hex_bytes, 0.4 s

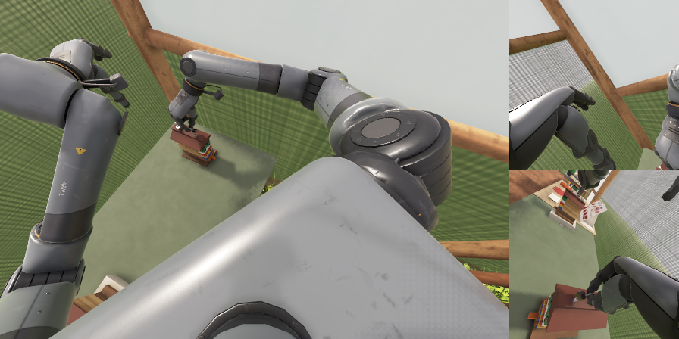R -246 511 413, -11 99 0, -77 -8 -63, 0, tips 17 41 123, 24 54 124, 6 45 64, -14 42 56. L -342 280 369, -13 87 48, 38 49 -79, 96, tips 17 13 122, 29 -106 123, 6 -107 125, -18 -107 121. Base. Camera 727, 0 91 42, 100 0 0

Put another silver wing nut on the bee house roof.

80280586E7D57DD7FEFFF800800800800800800800800800800800800800800800800800800000800800800800800800800800800800800800800800800
